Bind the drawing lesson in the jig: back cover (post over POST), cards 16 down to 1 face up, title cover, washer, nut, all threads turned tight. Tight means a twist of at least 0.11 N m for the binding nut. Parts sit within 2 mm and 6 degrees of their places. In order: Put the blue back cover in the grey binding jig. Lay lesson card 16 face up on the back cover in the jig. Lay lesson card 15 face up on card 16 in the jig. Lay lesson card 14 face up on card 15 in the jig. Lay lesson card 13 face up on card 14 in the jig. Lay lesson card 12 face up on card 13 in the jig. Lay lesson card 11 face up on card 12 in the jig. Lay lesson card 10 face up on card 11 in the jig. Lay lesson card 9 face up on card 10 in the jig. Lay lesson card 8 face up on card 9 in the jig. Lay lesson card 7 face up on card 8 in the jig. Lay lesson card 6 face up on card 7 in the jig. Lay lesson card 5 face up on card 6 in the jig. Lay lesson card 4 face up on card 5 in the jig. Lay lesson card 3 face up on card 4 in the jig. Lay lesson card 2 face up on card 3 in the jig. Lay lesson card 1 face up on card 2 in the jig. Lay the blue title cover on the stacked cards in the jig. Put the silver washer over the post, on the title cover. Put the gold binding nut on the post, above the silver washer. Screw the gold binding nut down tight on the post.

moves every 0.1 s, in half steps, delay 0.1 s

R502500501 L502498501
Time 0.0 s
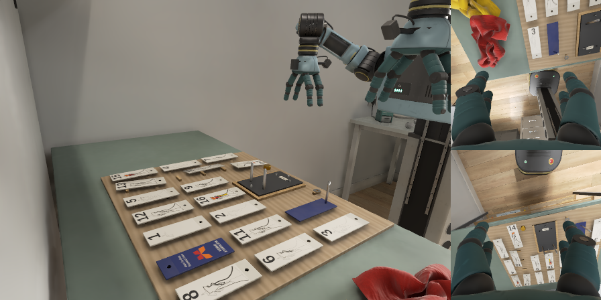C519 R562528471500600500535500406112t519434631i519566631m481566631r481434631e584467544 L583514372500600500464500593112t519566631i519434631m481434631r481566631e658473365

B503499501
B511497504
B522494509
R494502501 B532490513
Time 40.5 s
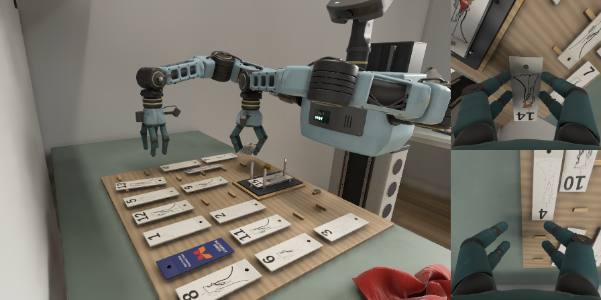C519 R443570459500600500555500416055t519464631i519536631m481536631r481464631e496505515 L520569465500600500404500526044t519530631i519470631m481470631r481530631e558510398

L530458457500390500500
L535470449500388500500
L539482444501388498500
L540490438501388498500
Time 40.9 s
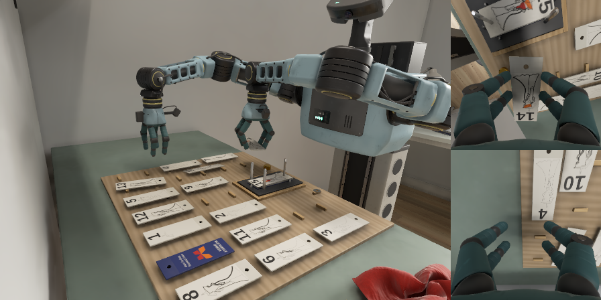C519 R443570459500600500555500416055t519464631i519536631m481536631r481464631e496505515 L524563458499600500405499468044t519530631i519470631m481470631r481530631e560505392

L540496438501388498500
L542498436499390497500
L542500439499390497500
L541500441498390499500
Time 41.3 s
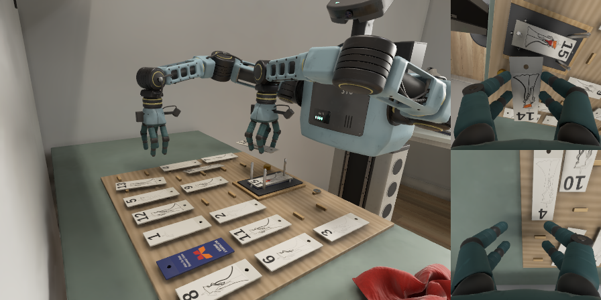C519 R443570459500600500555500416055t519464631i519536631m481536631r481464631e496505515 L530562449500600500440500420044t519530631i519470631m481470631r481530631e565501382

L539500444500388500500
L534500448500388500500
R504498498 L531498456501390498500
R504498491500502500500 L526500467499404497500e538444490
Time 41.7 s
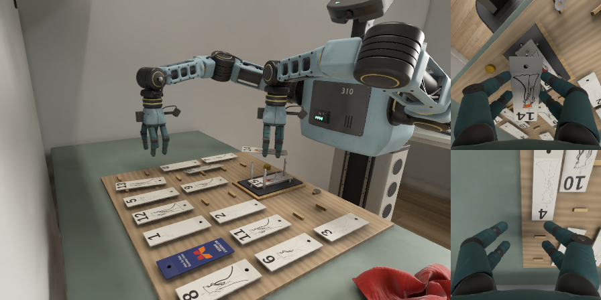C519 R443570459500600500555500416055t519464631i519536631m481536631r481464631e496505515 L536562440499600500495500400044t519530631i519470631m481470631r481530631e571496374

R504500481500504500500 L523500474499418497500e557384537
R505504462500506500500 L516500480498430499500e569350577
R507508434500510500500 L511496484500438500500e571358595
R509514402502514501500 L505496486501450503500e559396587
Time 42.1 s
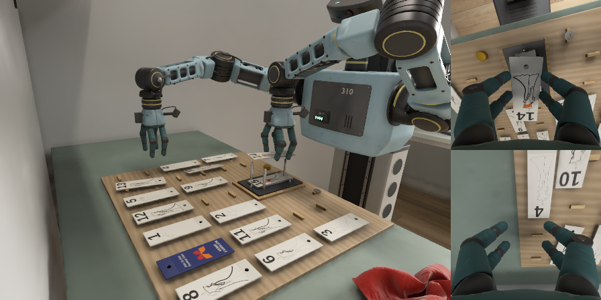C519 R443570456500600500553500415055t519464631i519536631m481536631r481464631e495505512 L539562436501600500538499408044t519530631i519470631m481470631r481530631e579483377

R510518373502518501500 L501500488501468503500e538438565
R511520361499520502500 L498506492e519468542
R510520373499518502500 L501508496500494500500e508484530
R510516398499514502500 L503508499e504490522
